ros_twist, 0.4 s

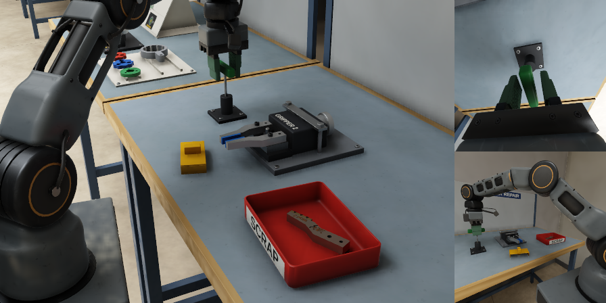R 463 400 108, 0 -1 -100, -99 -16 0, 37. Base. Camera 177 -724 509, 22 86 -46, 96 -26 -3

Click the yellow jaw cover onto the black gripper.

twist: {linear: {x: 0.000, y: 0.000, z: 0.014}, angular: {x: 0.00, y: 0.00, z: 0.00}}
gripper: {position: 0.037}
cmd_vel: {linear: {x: 0.000, y: 0.000}, angular: {z: 0.000}}
